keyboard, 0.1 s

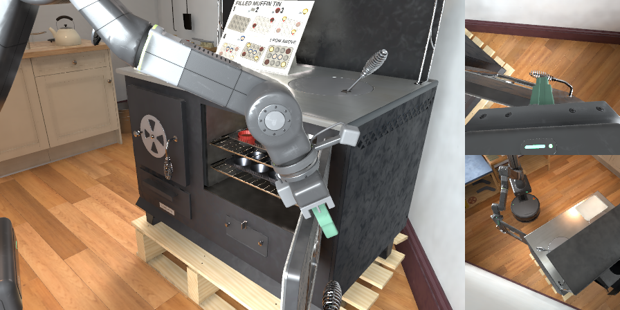R 158 355 504, 46 89 1, 2 0 -100, 0. Base. Camera 1294, 0 40 91, 100 0 0

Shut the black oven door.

> a24 w10 q1
